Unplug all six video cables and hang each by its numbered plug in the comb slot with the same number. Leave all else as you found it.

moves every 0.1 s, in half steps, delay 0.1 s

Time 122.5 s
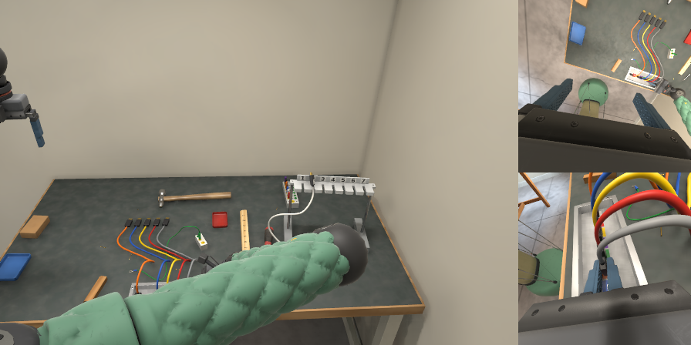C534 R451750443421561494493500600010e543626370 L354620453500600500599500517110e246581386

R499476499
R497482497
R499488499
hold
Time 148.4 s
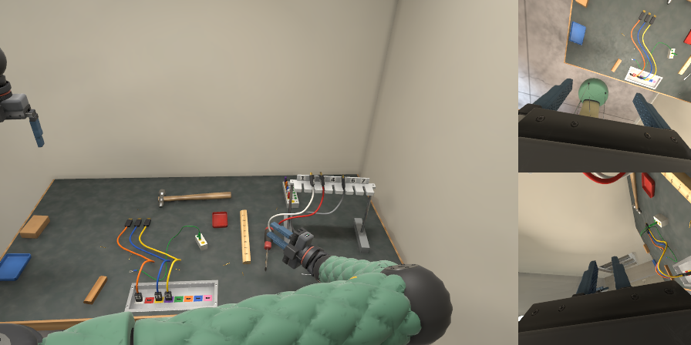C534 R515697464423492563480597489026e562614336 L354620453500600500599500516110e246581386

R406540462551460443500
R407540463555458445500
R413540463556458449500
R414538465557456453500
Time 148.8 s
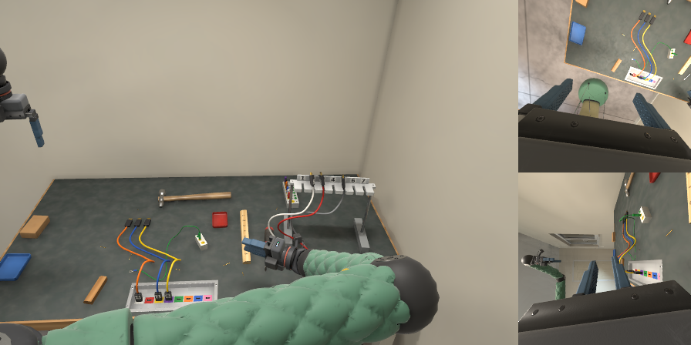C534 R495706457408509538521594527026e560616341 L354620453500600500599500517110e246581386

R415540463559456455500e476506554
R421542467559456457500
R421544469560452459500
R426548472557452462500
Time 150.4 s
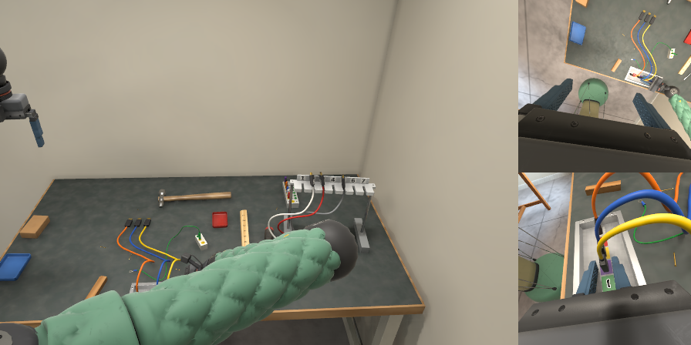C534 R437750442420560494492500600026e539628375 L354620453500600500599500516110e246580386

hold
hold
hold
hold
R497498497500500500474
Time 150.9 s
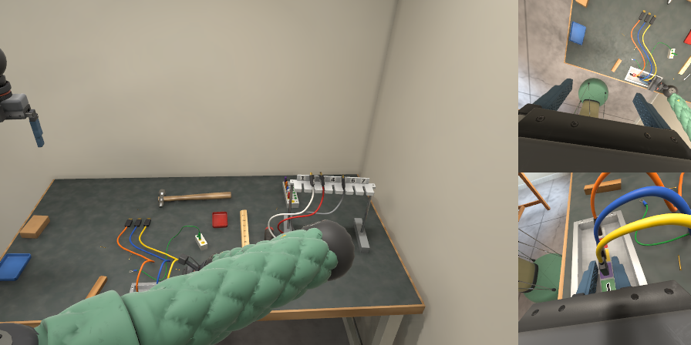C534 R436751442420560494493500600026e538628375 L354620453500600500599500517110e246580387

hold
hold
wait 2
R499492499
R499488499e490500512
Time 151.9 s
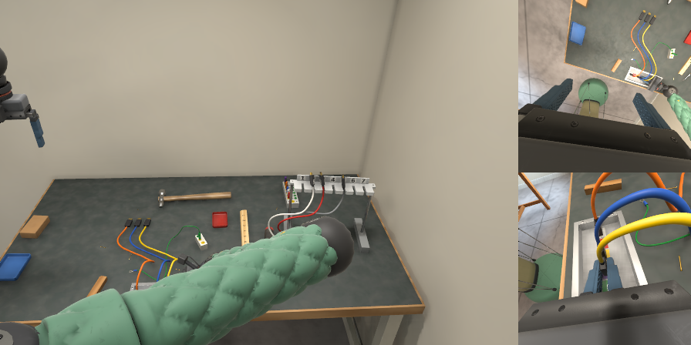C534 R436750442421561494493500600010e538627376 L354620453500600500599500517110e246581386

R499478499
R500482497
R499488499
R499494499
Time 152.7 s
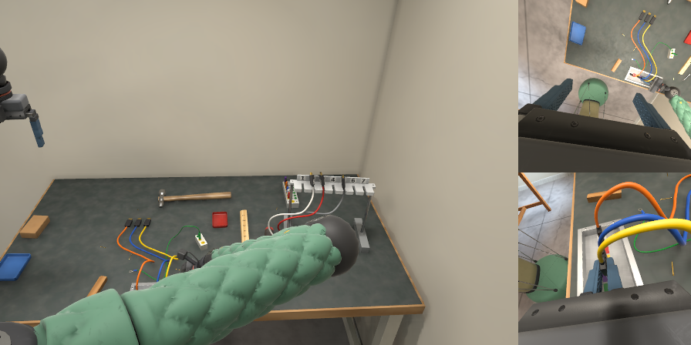C534 R435745442420560494493500600010e540625375 L354620453500600500599500517110e246580387

R496432504e503470503
R489414515e498460510
R480400534
R475390553
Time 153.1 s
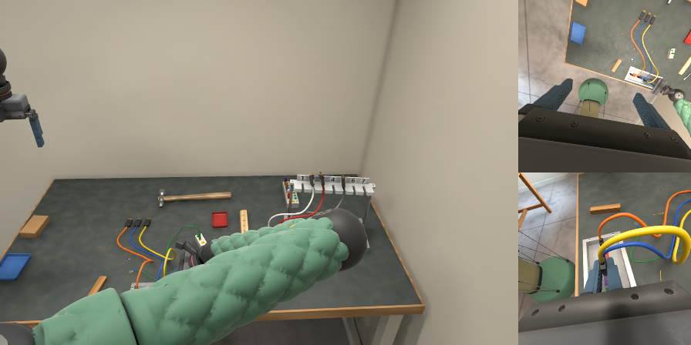C534 R435733444420560495493500600010e542617373 L354620453500600500599500517110e246580386

R470388562e476456536
R467386568
R466388566
R466384566
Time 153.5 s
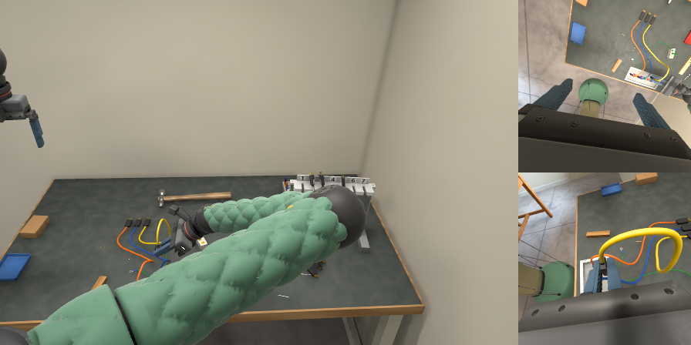C534 R429710457420560494493500600010e540607377 L353621453500600500599500517110e246582386

R466388566e461460543
R466390566e455462549
R466386566e452462549
R467390565500500503500e454474545
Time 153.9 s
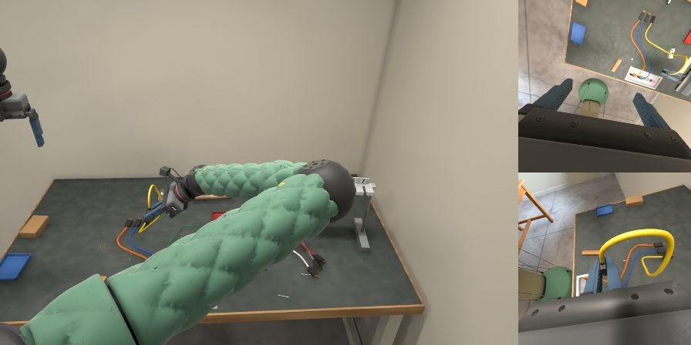C534 R422687472420560494493500600010e535597383 L354620453500600500599500516110e246580387

R467384565499500514500e460492539
R467376565499500528500e466512534
R473374557494502546500e473538530
R479368551487504560500e478556526
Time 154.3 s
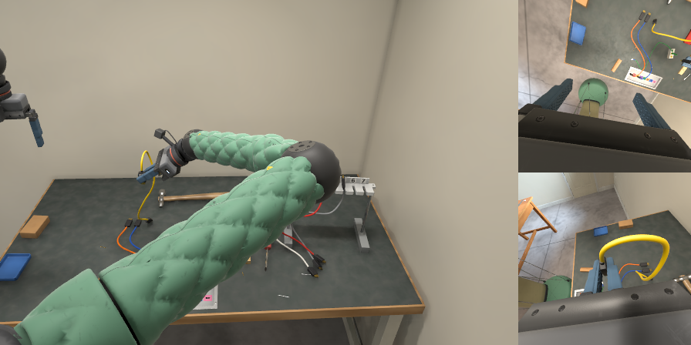C534 R415662487415552493492500600010e529592388 L353620453500600500599500516110e246580387

R488364543481506566500e478558526
R496368534472506564500e476552524
R502370523465502559500e475546526
R505370517458500557500e475540526
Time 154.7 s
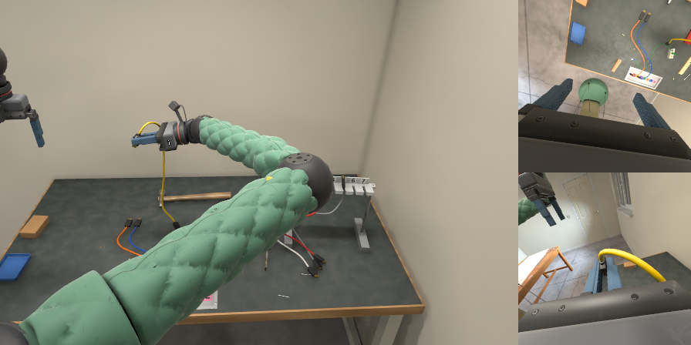C534 R412635497401510492493512599010e527601391 L354620453500600500599500517110e246580387

R509376510455496555500e478532520
R515374508452494552500e482522516
R525376504451494542500e496506504
R538370503448494532500
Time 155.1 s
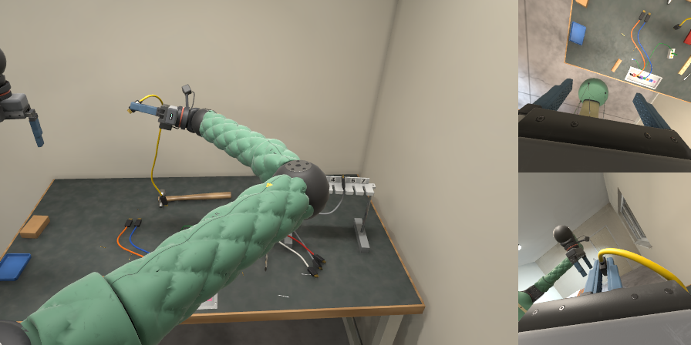C534 R415608500405469493481538591010e526605391 L353620453500600500599500517110e246580386

R560372497450498519500
R574392489453500508500e537470461
R597414482453504505500e549466444
R612438477454504506500e554480435
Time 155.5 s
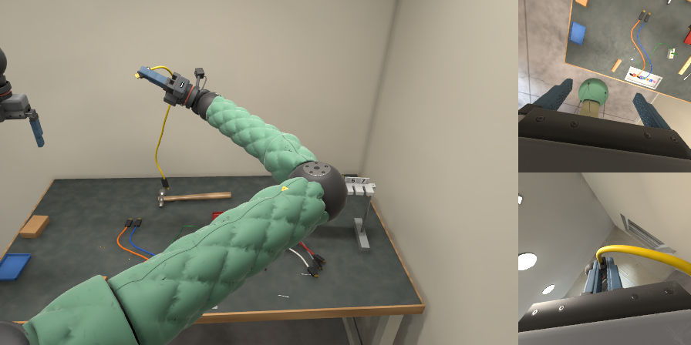C534 R427583500411454506472565571010e535600383 L354620453500600500599500516110e246580387

R623464475456504508500e554496429
R623482472456504511500e552502426
R626494472455506513500e549504423
R623496472457504515500
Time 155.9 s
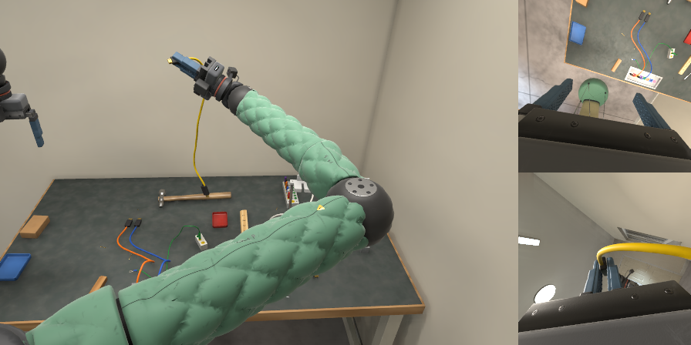C534 R453574495415454525469583546010e549597363 L354620453500600500599500517110e246580386

R627502473457504518500
R627506476458504519500
R627512479461504522500
R631516483461506525500
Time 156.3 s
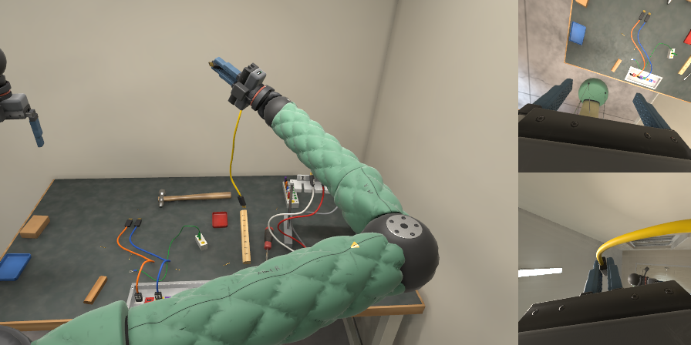C534 R480576490422455543459589519010e559600344 L354620453500600500599500517110e246581386

R632522488462506527500
R629526493463504528500
R630532495465504532500
R626534499467506532500
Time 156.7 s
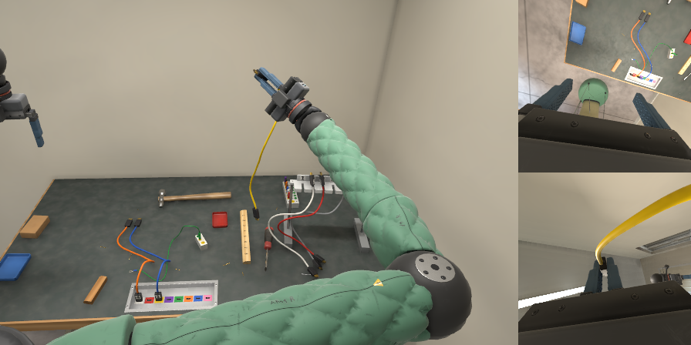C534 R509581488433455558442581496010e564604329 L354620453500600500599500517110e246581386

R629536499469506537500
R629536499470506538500
R626536499473504538500
R627536500474504540500
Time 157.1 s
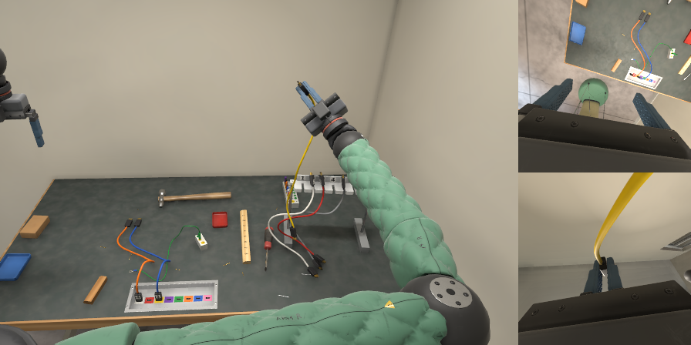C534 R537590488447454571422560481010e566606321 L354620453500600500599500517110e246581386

R630540500475506541500
R627544500478506541500
R615558501483508540500
R605574502485510540500
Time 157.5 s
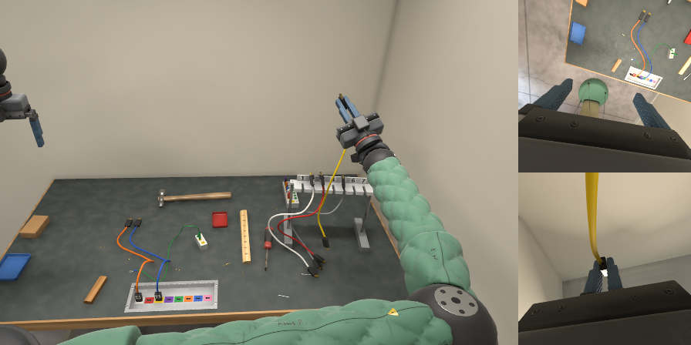C534 R565599489463454581408530475010e567607318 L354620453500600500599500517110e246581386

R588594504490512534500
R568608506490516525500
R542620508489522515500
R524628505488526508500e486508553 Le517506509
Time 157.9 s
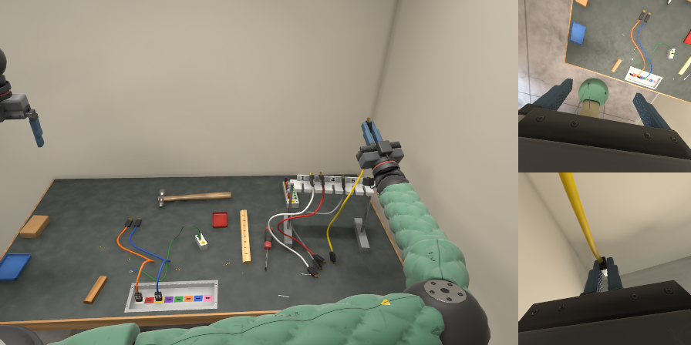C534 R585619490481455587402505482010e566608322 L354620453500600500599500517110e246581386

R505630506487524504500e484508560
R501636507487524501500
R500638506489518499500
R498628507489512499500
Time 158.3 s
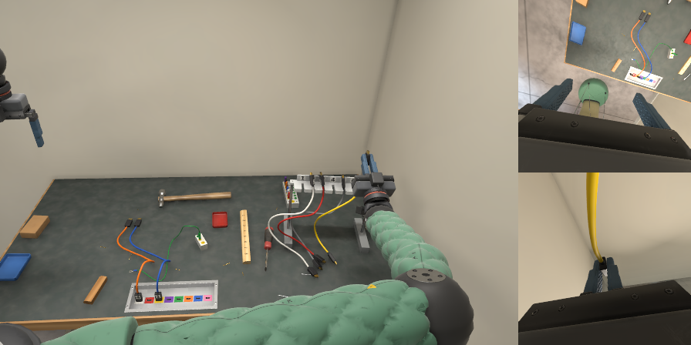C534 R589647492498462593400500498010e564610329 L353620453500600500599500517110e246581386

R498606504e469524579
R496586501497504500500
R496554498
R496538496
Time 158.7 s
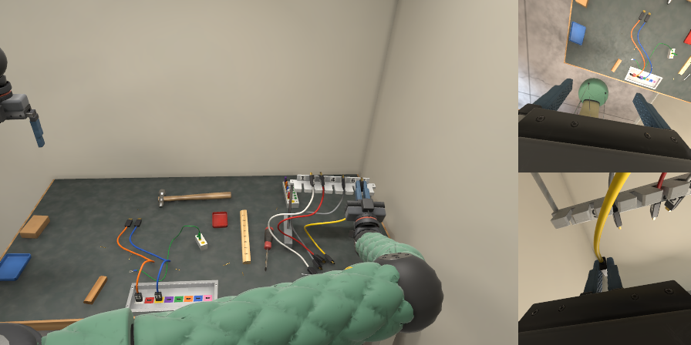C534 R589671493504467594400500504010e560614341 L354620453500600500599500516110e246581386

R497514497
hold
hold
R497496497
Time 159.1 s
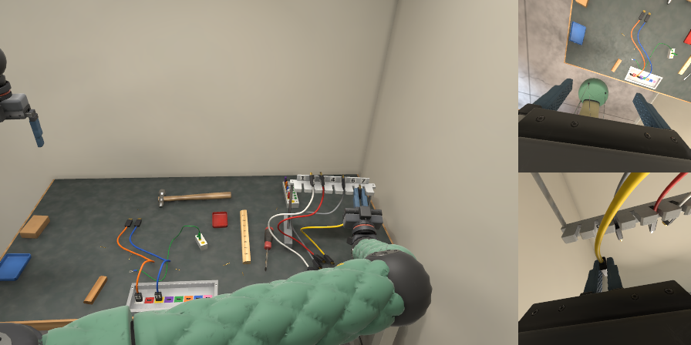C534 R589677493504467594400500504010e559616344 L354620453500600500599500517110e246581386

hold
hold
R498496507
R500496521
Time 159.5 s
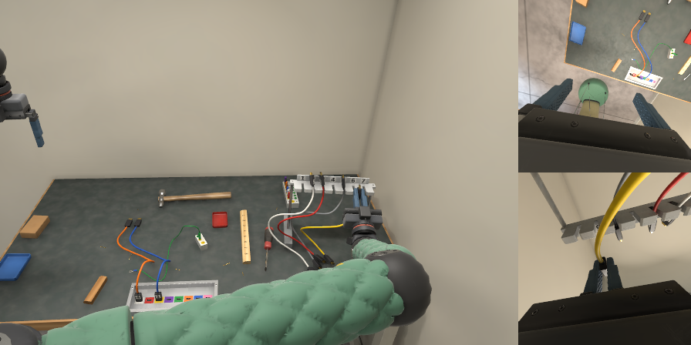C534 R589677493504467594400500504010e559616344 L354620453500600500599500517110e246581386

R500498538
R501498548500502500500
R501498548
R501496537
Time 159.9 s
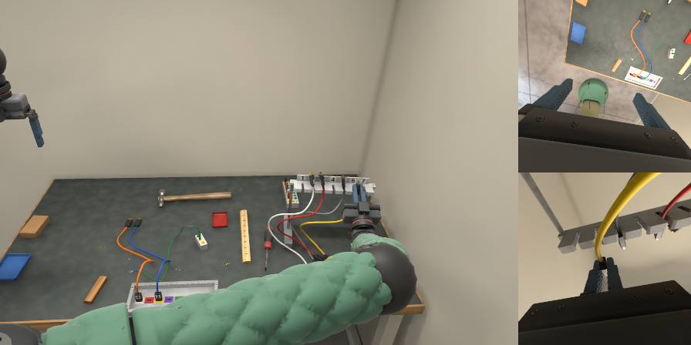C534 R589677501504467594400500504010e555619352 L354620453500600500599500517110e246581386

R502494528
R500492527
R499496525
R499500523499500501516
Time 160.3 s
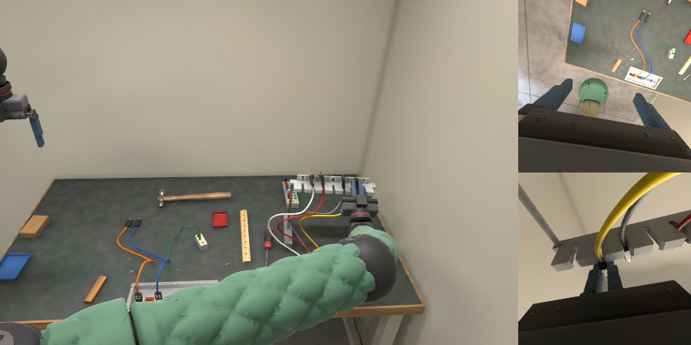C534 R590678509504467594400500505010e551621359 L354620453500600500599500516110e246581386

R498500515
hold
hold
hold
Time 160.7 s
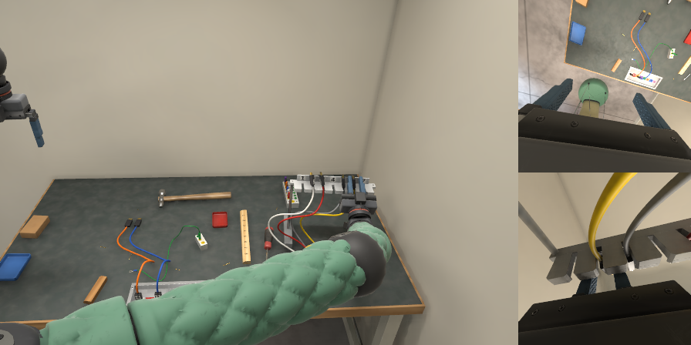C534 R590678513504467594400500505026e548623363 L354620453500600500599500517110e246581386

hold
R497496497
hold
hold
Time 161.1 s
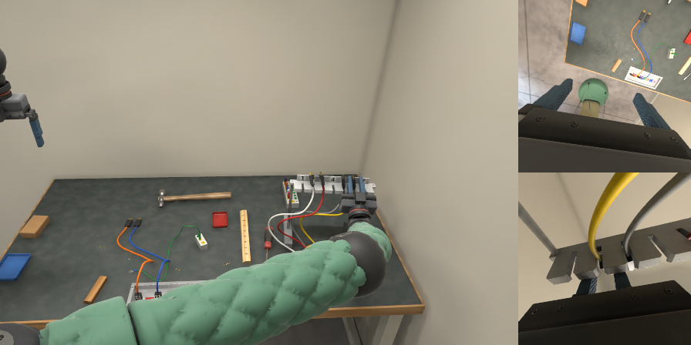C534 R590678513505467594400500505026e548623363 L354620453500600500599500517110e246581386

R497494494
R498494480
R496492460
R498492432
R493492409500500497500
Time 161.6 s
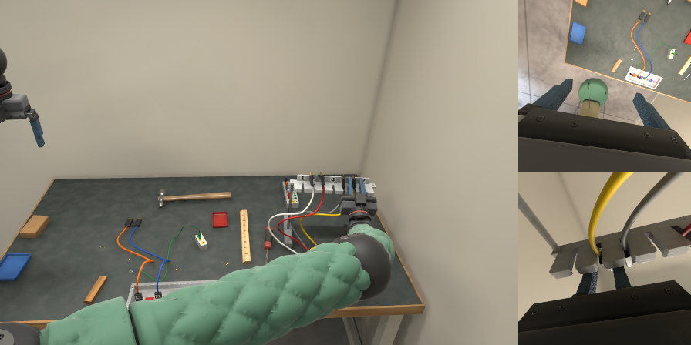C534 R590678510505468594400500505026e551622359 L354620453500600500599500516110e246581386

R483494389501494489500
R463498379498488477500
R432510386498480459500
R400522405500470441500
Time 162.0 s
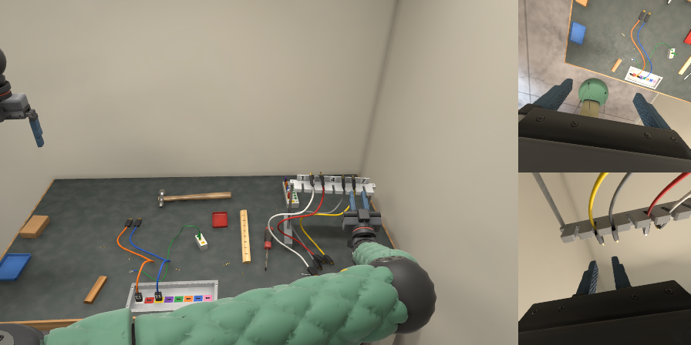C534 R586678488499468595400507502026e561616338 L354620453500600500599500517110e246581386

R377532433506464427500
R365540453511462420500
R359542464519460420500e488506535
R364540464525460423500e487506542
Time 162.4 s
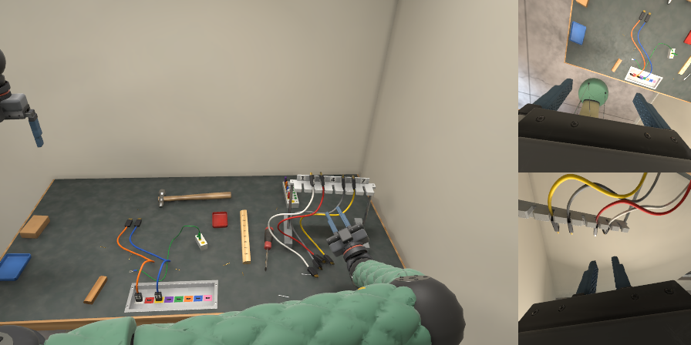C534 R562685473463475590418554482026e564614329 L353620453500600500599500517110e246581386

R367538464532462425500
R370538461536462427500
R370538461542462430500
R374540463546460434500
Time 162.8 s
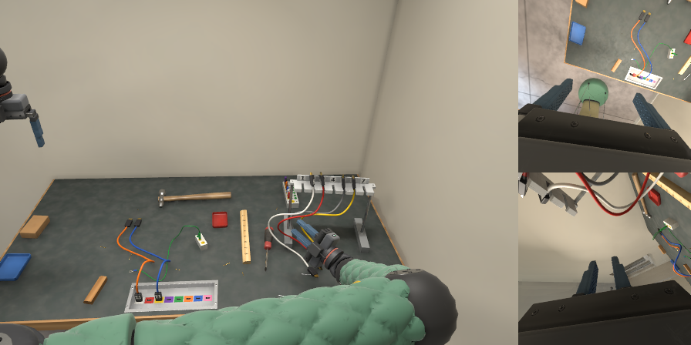C534 R534694466430487570465592482026e563614333 L354620453500600500599500516110e246581386

R376540464548458437500e481508553
R377542463552458439500e479504557
R381540465556458443500
R386538464558456447500
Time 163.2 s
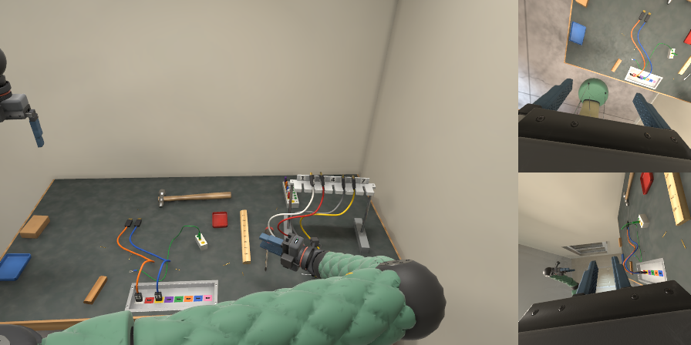C534 R507703458411504545512598515026e561615339 L354620453500600500599500516110e246581386

R388538464558456450500
R388540464560454453500
R391540467562452455500e472504564
R397542470561450458500
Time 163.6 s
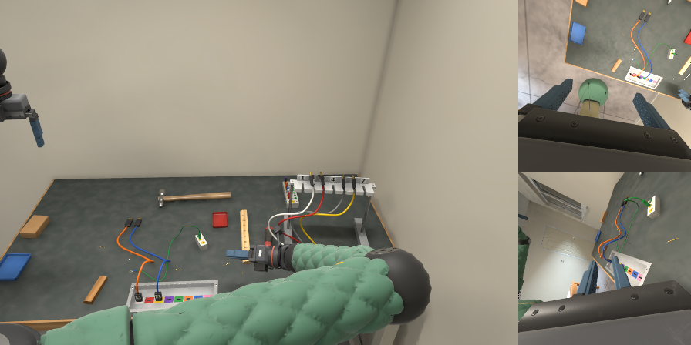C534 R483712451405524521532572561026e558615345 L354620453500600500599500517110e246581386

R399544473561448460500
R402552473560448465500
R401564474557450467500e454512580
R401574477549454471500
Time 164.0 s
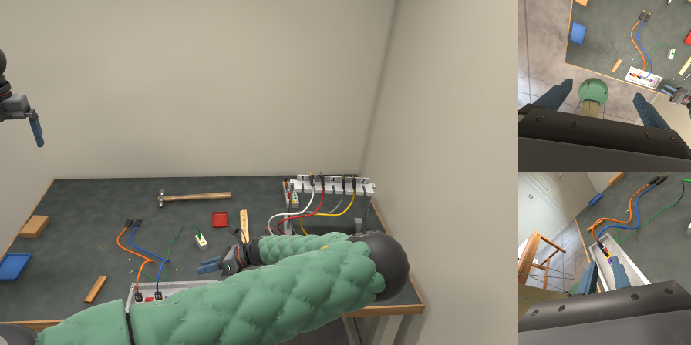C534 R462723446411546502517528595026e553616356 L353620453500600500599500517110e246581387

R407576484533468480500
R413578487519480488500
R427564491507492493500e444542567
R439546493e452532554
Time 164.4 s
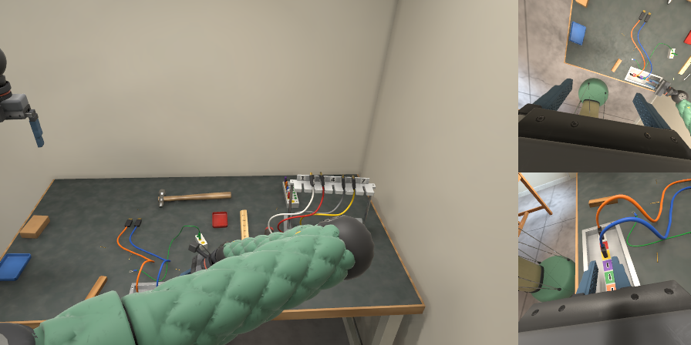C534 R442740443420559494493501600026e543621371 L353620453500600500599500516110e246581387

R452532492
R462524494
R472516496
R480512496
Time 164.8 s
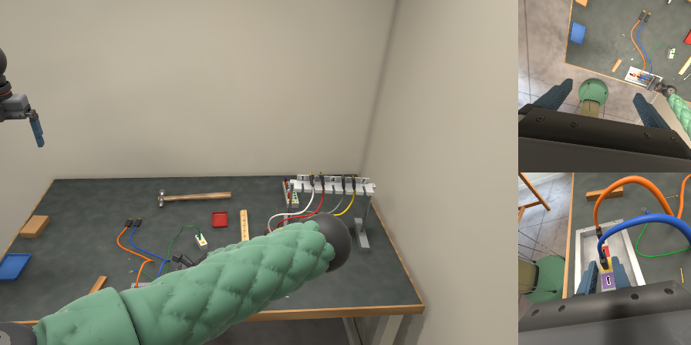C534 R431749442420560494493500600026e537626378 L354620453500600500599500516110e246581387

R487506498
hold
hold
hold
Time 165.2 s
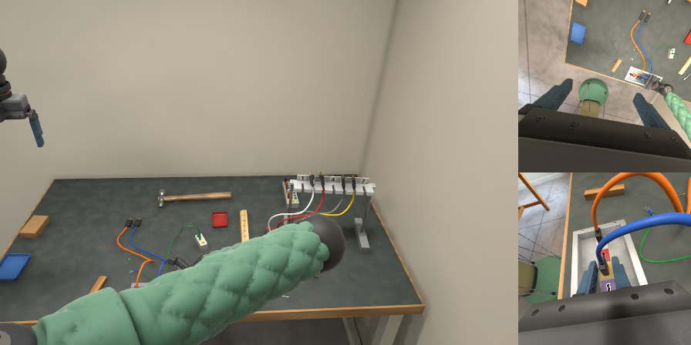C534 R428751441420560494493500600026e535628380 L354620453500600500599500517110e246581387

hold
R502494496
R503494497500500500474
hold
hold
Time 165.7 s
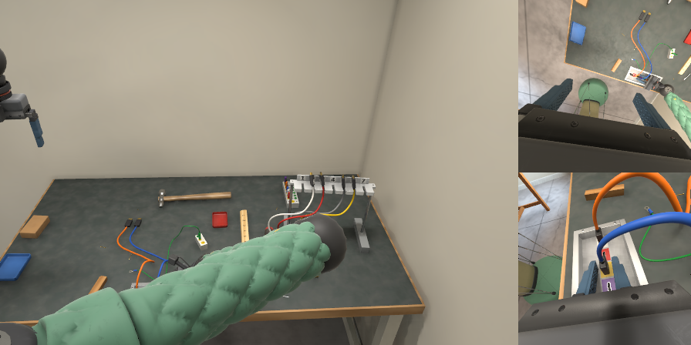C534 R429751441420560494493500600016e535628379 L354620453500600500599500517110e246581387

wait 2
R497494497
R497490497
R497486497
R497482497
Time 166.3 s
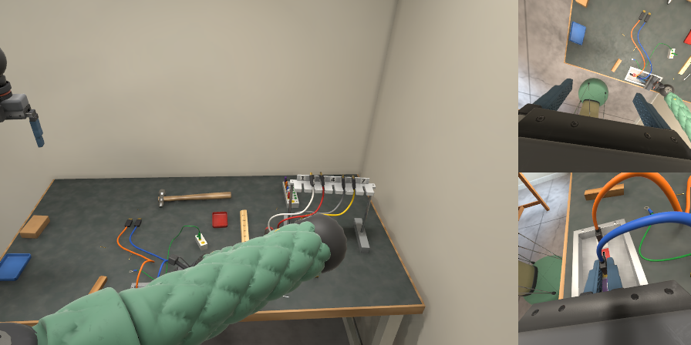C534 R429751441421561494493500600010e535628379 L354620453500600500599500517110e246581387

R497476497
R497472497
R497472497
R500482497
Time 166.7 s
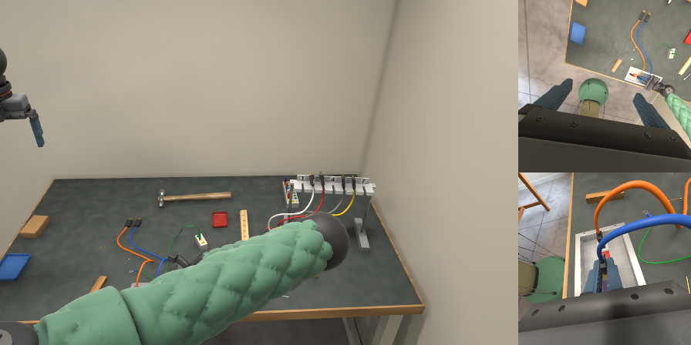C534 R428747441420560494493500600010e536626379 L354620453500600500599500517110e246580386

R501490499
hold
hold
hold
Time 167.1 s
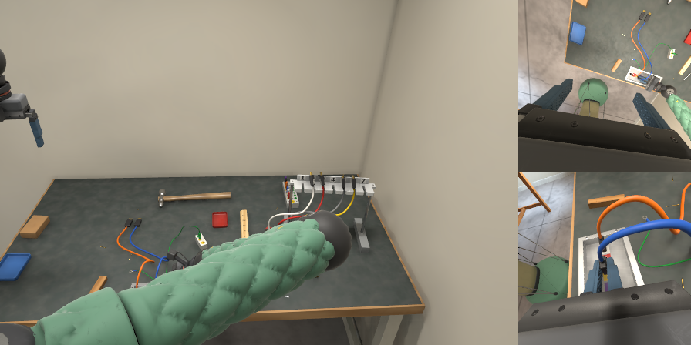C534 R428745441420560494493500600010e537625378 L354620453500600500599500517110e246581387

R497476497
R496454498e497480508
R494430505e500462508
R489412515
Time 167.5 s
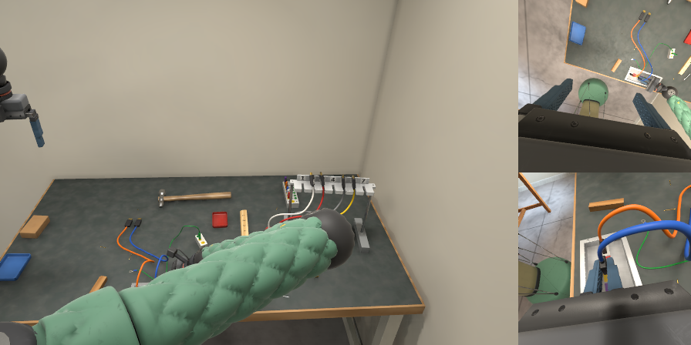C534 R428741441420560494493500600010e538622377 L354620453500600500599500517110e246581387

R480396537
R472388555e486472518
R466388564e479472527
R466386569
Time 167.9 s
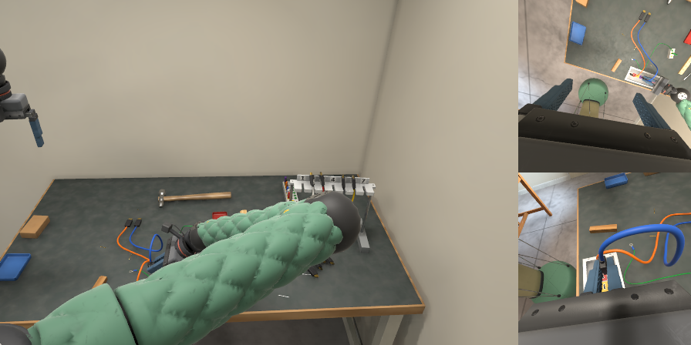C534 R425721449421560494493500600010e539612378 L353620453500600500599500517110e246581387

R463386569
R464384568e464458541
R466384569e457458545 Le512504510
R464386568e456460543
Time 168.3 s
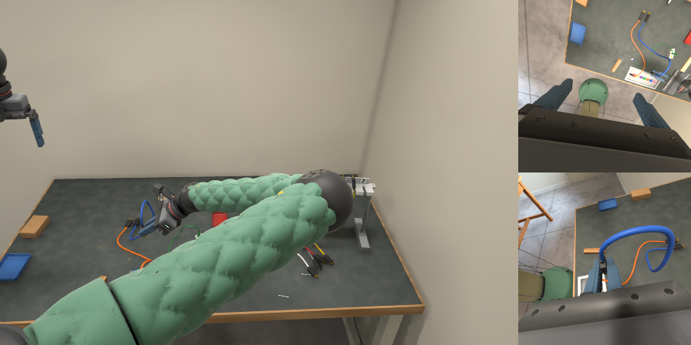C534 R417697465421560494493500600010e535602383 L354620453500600500599500517110e246580387

R464388568501500501500e454468542
R463380569501500507500e456474540
R467382565499500520500e461502538
R472376564495500537500e470528530
